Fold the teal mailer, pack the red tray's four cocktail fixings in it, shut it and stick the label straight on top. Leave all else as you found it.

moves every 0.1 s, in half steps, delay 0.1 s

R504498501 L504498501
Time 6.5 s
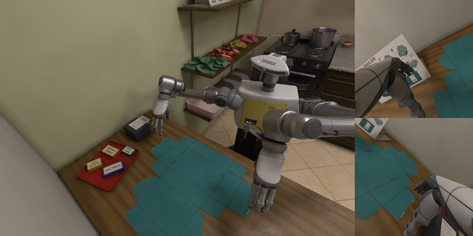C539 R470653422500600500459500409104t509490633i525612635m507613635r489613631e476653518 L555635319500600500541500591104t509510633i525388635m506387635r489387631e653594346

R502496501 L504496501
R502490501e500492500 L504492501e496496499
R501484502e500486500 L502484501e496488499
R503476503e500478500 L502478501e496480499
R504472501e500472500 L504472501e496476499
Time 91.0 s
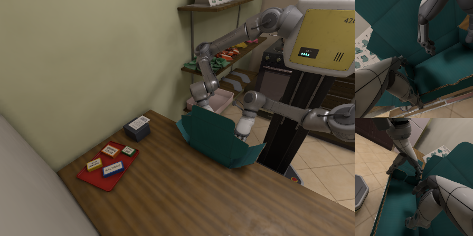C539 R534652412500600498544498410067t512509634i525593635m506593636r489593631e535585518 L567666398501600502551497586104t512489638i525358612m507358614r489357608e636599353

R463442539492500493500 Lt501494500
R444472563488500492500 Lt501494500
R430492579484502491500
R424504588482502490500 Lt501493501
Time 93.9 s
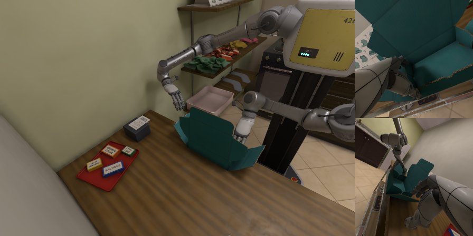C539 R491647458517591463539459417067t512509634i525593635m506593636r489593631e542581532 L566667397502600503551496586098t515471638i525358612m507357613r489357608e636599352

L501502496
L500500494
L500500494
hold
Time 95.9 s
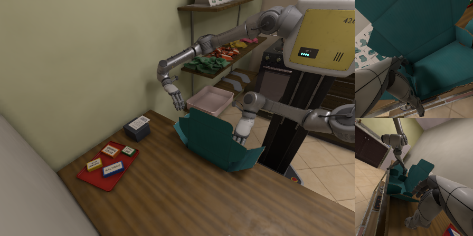C539 R491647458517591463539459417067t512509634i525593635m506593636r489593631e542581532 L566667396503600504551495586104t510504634i525358612m508356612r489357608e637598351

L499496496
L498496493
hold
hold
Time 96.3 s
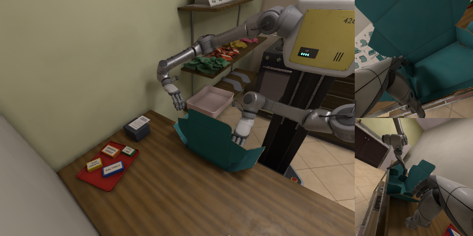C539 R491647458517591463539459417067t512509634i525593635m506593636r489593631e542581532 L565666396502600504551495586104t509509633i525358612m507357612r489357608e636598351

hold
R500524494t500502500i500496500m500497500r500497500
R496550486t501506500i500492500m500493500r500493500e491532462 L501502498
R493570481500502500500t501509500i500490500m500490500r500491500e488542448
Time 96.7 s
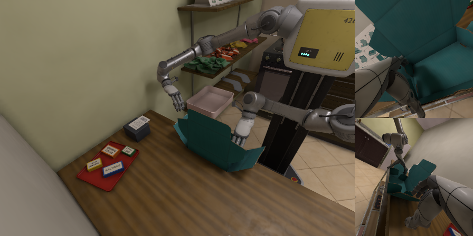C539 R491652457517591463539459417061t512512634i525589635m506590636r489590631e541584529 L565666395502600504551496586104t509509633i525358612m507357612r489357608e636598351

R493576481t501509500i500495500m500495500r500495500
R494574484t501503500i500496500m500495500r500495500
R494564486501502502500t500503500 Lt500501499
R498536491t500505499i499496500m500497499 Lt500502499
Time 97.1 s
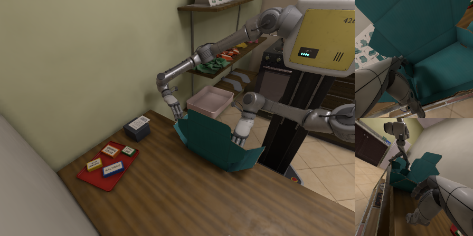C539 R489667453517591463538459417047t513519634i525582635m506582636r489582631e540593517 L565666395502600504551496586104t509510633i525358612m507356612r489357608e636598351

Rt500501500i500499500m500499500
hold
Rt500499500
hold
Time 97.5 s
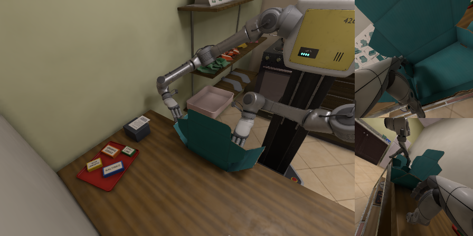C539 R489669453516591463538459417044t514521634i525581635m506581636r489582631e540594517 L565666395502600504551496586104t509511632i525358612m507356612r489357608e636598351

hold
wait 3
R513488491500498500500
R525476480499498502500
R531466472501496504500
